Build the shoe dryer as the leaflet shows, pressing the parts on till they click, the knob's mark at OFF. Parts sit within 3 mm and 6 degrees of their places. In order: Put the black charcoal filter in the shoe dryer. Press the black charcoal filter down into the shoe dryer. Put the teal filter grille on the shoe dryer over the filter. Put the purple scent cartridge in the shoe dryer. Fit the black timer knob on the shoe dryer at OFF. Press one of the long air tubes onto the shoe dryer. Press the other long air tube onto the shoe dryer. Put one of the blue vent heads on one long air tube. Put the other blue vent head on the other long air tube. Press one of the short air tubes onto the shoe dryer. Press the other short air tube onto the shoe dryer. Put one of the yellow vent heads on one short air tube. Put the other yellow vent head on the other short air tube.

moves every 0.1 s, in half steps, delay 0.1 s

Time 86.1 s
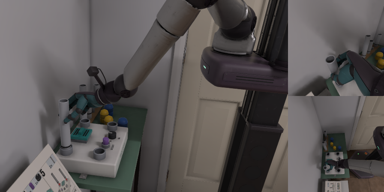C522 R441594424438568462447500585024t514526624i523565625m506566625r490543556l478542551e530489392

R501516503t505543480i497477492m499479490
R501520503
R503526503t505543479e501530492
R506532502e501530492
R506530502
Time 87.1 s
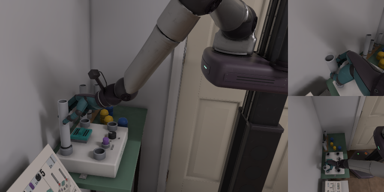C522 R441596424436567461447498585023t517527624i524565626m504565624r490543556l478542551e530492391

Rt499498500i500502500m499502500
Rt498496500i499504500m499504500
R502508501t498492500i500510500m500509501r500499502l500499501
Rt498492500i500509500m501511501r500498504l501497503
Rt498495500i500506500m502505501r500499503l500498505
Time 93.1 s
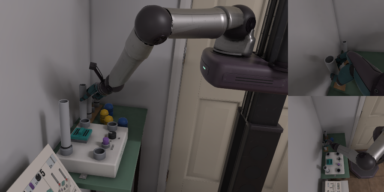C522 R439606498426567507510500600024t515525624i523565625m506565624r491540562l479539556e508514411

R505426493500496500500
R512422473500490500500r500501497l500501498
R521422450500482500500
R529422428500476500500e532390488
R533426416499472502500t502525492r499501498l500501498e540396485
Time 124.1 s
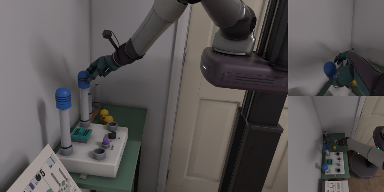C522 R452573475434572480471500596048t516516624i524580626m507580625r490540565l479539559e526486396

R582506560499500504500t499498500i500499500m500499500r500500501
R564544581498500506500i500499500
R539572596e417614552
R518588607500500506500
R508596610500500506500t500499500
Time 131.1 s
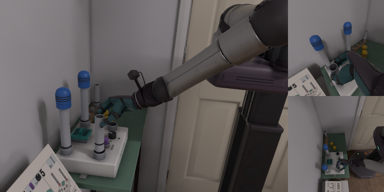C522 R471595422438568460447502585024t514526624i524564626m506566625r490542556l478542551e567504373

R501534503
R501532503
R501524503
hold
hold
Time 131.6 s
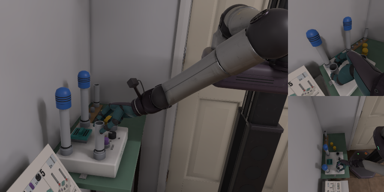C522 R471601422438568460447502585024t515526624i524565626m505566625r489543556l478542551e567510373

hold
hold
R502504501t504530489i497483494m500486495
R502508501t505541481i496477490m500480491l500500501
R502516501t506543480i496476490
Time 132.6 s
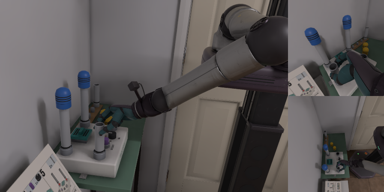C522 R471603422437566460447501585023t518527624i521565625m506565624r489543556l478542551e567513373

hold
hold
hold
Rt501535486i500481493m500484494
Rt500512497i500493498m500494498
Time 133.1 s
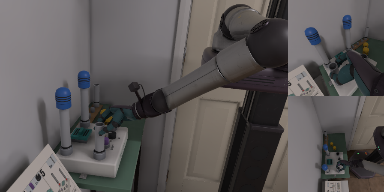C522 R471603422437566460447500585023t519527624i521565625m506565624r489543556l478542551e567515373

Rt499499500i499501500m500501500
Rt498497500i499503500m499503500
Rt497496500i499505500m499505500
Rt496492500i501510500m500511501r500499502l501498502
Rt495493500i501508500m500508501r501498506l500499503
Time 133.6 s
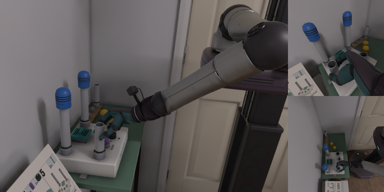C522 R471606422438568460447501585031t519522624i521569626m506569624r489543556l478542551e567516373

Rt496497500i502504500m501504501r500499505l501498506
Rr500499503
Rr500500502l500500503
Rt500501500i501500500r500500502l500500502
Rt500501500r500500502
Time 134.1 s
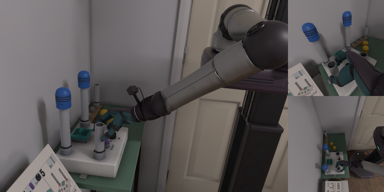C522 R471606422438568460447502585041t515518624i523575626m506575625r490541562l478540557e566516373

Rr500500502
Rr500500502l501500501
hold
R512494507t500496500i500504499m500504500r500499501
R531484520r500499501
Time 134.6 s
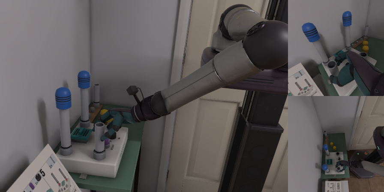C522 R471606422438568460447502585041t515519624i524575626m506575625r490541565l479539559e566516373

R550472532i500503500
R563466543e521474495
R555470559500504500500e494474500
R533480583501510503500e457484505
R507492607501518503500e421506517
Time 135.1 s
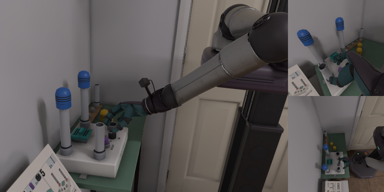C522 R481601430438568461448501586048t515515624i524579625m507579625r490540566l479539559e568511373

R487502625501522503500e401524525
R479508635501526503500e394534533
R477510641499526502500e387536541
R475510640500528500500e389536551
R475510640500528500500
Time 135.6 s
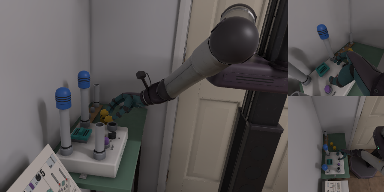C522 R477602455431567472462500593048t515515624i524578625m507579625r490540566l479539559e549515378

R475510640500528500500
R475512640499528502500e396532574
R475510642501528503500e403530577
R475510640501528503500e412532582
R475510640501526503500e412522587
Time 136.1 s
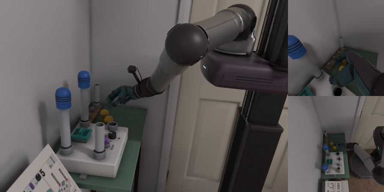C522 R471604483427567486481500598048t515515624i524578625m507579625r490540566l479539559e527522391

R477510641500526500500e419522591
R477510641500528500500
R475510640500528500500
R475510640499528502500e436512602
R475510640499528502500e444514605
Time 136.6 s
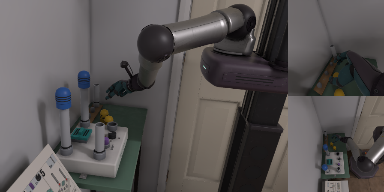C522 R465607512425566499499500600048t515515624i524578625m507579625r490540566l479539559e510525410

R475510640499528502500
R475510640501528503500
R471512630502526501500
R463514610500522500500e475518589
R452518582500514500500e485522569
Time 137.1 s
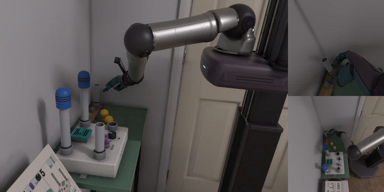C522 R459609540425565513518500598048t515515624i524578625m507579625r490540566l479539559e500527431

R439524554500508500500
R436528534
R439526520
R457522512
R474512505
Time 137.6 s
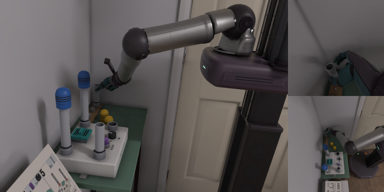C522 R447614549426565517523500597048t515515624i524578625m507579625r490540566l479539559e498532442

hold
hold
hold
hold
R502496501
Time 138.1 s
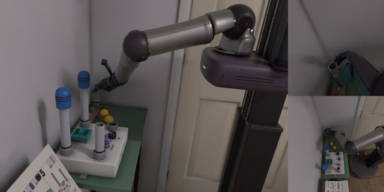C522 R445615550426565517523500597048t515515624i524578625m507579625r490540566l479539559e498534444

R500496500t500506500i500495500m500496500
hold
Ri500495500m500496500
R502498501t500504500i500495500m500496500
Rt500504500i500495500m500496500
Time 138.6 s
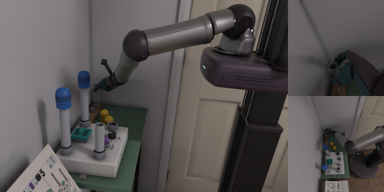C522 R444615550426565517523500597038t515520624i524573625m506574625r490540566l479539559e498534444

Ri500495500m500496500
Rt500504500i500495500m500496500
R502498501t500504500i500495500m500496500
Rt500504500i500495500m500496500
Rt500499500i500499500m500496501
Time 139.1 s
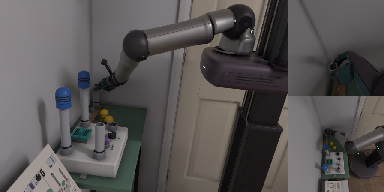C522 R444615550426565517523500597028t515524625i524567626m506568625r490540566l479539559e498534444

Rt500501499i500498499m500501500
Rt501511497i499494498m500497498r500500499
Rt502522494i498490497m499493496r500500497l500500497
Rt503527492i498487496m499488496
R502494501i498486496r500500497l501500497
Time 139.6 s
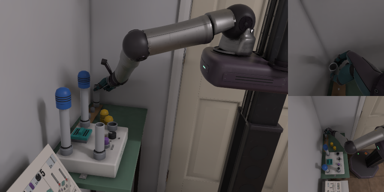C522 R444615550426565517523500597025t515526624i524566625m506567624r490540564l479539558e498534444

R502472501r500500497l501501498
R503448499t502524492m500489496l501501498
R505426491502498501500r500500497l500500498
R512418479502496501500t502525492r500500497l500500498e491424478
R524422447500490500500e500422449
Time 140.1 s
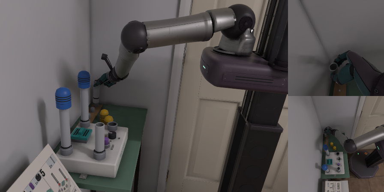C522 R445607549426565517522500597024t515526624i524565625m506566625r490540560l479540554e496527443

R537432418500486500500r500501497l500501498e510426427
R546448389500484500500e522440406
R552460377500482500500e533454393
R555470369500482500500r500501499l500501499e544470386
R556474367499480502500e550476388
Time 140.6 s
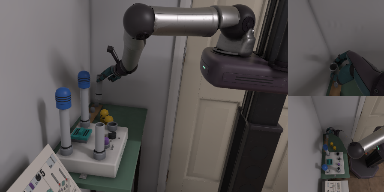C522 R452595530425565510513499599024t515526624i524565625m506566625r490541557l478541552e499514429

R556474367499480502500e559480388
R558476368499480502500r499502499
R558476368500480500500e578476388
R556478367500480500500e587480394
R556482367500482500500e598484398
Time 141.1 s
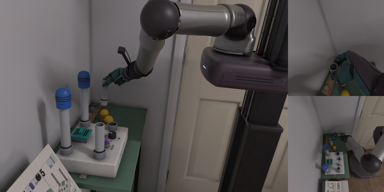C522 R464590503424565500500500600024t515526624i524565625m506566625r490543556l478542551e511509406

R556486367498482499500e611486398
R557490370498482499500e618488405
R554498377500482500500
R543514403499486502500
R530530437499490502500
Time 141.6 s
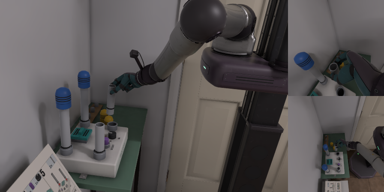C522 R475588476425565490487500599024t515526624i524565625m506566625r490543556l478542551e533506386

R516530468
hold
hold
hold
hold
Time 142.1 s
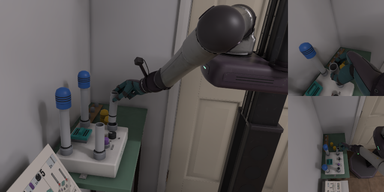C522 R477593470425565488484500599024t515526624i524565625m506566625r490543556l478542551e542510381

hold
R497500501498500493500
R493504502499500487500
R493510502
R497518503
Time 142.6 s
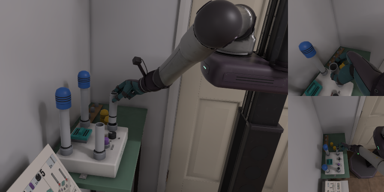C522 R477593470427568488484501599024t515526624i524565625m506566625r490543556l478542551e541508382

R499526502
R503532503e498532499
R501534503
R501534503e503536499
R504524501e504528500
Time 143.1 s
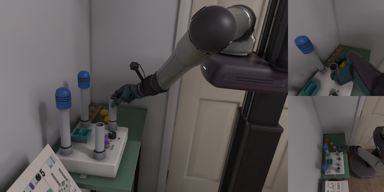C522 R476599470428569488484501599024t515526624i524565625m506566625r490543556l478542551e539511383

R504514501e504518500
R504504501498500499500e502506501
hold
hold
hold
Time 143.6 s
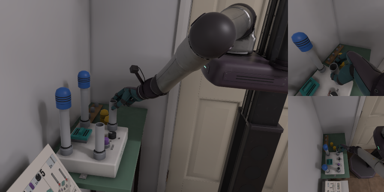C522 R477601470429569487484502599024t515526624i524565625m506566625r490543556l478542551e539514383

hold
R501504503t505536485i497481493m499484493
R501508503t506542480i497478491m499481491
R501516503t507544479i496476491m499479491
R502522501t506543479
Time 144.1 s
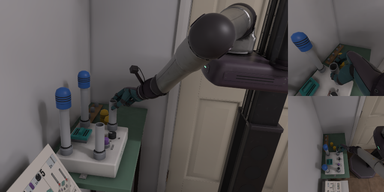C522 R476602470429569487484502599023t516527624i525565625m506566624r490543556l478542551e539515383

R502528501m499479491
R501532498i498475490
R503532499
R501530498
hold
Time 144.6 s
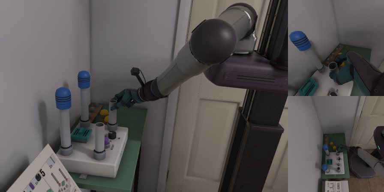C522 R477603471428568488484501599022t521527624i527564625m506565624r490543556l478542551e539518383

hold
hold
Rt499524492i495488496m500490496
Rt499500500i500499500m500499500
Rt500498500i500502500m500502500
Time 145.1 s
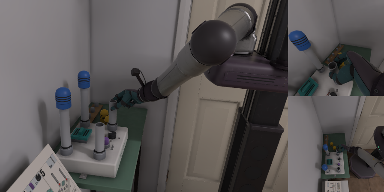C522 R477604471428568488484501599023t522527624i527565625m507565624r490543556l478542551e540518383

Rt499496500i501504500m499504500
Rt497492500i501511500m500510501r500499502l500499501
Rt494492500i498510500m500511501r501497503l500500503
Rt494495500i497506500m500506501r500498506l500499504
Rt496500500i496501500m500500501r500499504l501497504
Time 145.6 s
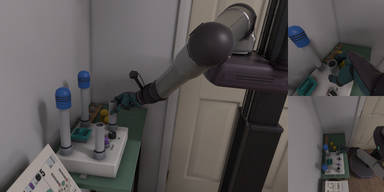C522 R476607470429569487484502599043t518518624i528575626m506576625r490541558l478541553e539519383

Rm500498500l501498505
Rt499501500r500500502
Ri499500500r500500502
Rr500500502l500500502
Rr500500502
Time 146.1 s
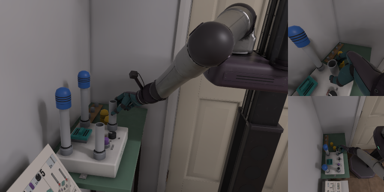C522 R476607470429569487484502599041t515519624i524575626m506575625r490540563l478539558e539519383

Rr500500502
R506498502t500496500i500504500m500504500r500500502
R524488505
R544480508
R563472513e522492487
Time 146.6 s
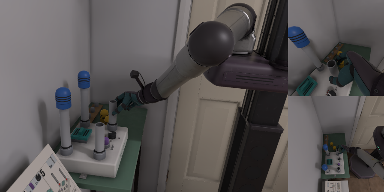C522 R478606470429569487484502599047t515516624i524578626m506578625r490540566l478539560e539519383

R572468518t500496500i500504500m500504500
R573472538503498499500t500496500
R568480559
R544502587505500498500e447558538
R519522603503500497500e429582559
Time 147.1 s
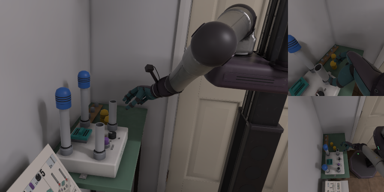C522 R491601477429569488484501599055t515511624i524582626m506582625r490540566l478539560e540519382

R485546603e419586574
R459562592501500496500e406562593
R440574569501500496500
R429578548501500496500
R434568529501500496500
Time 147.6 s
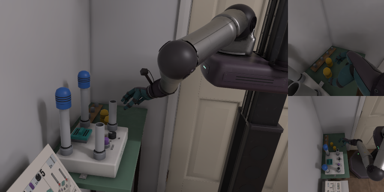C522 R486612495431571489484500599056t515511624i524582626m506582625r490540566l478539560e524532397

R448556515e472514536
R467534507e480504525
R485518505501500498500e488500515
Re496500505
R501500503
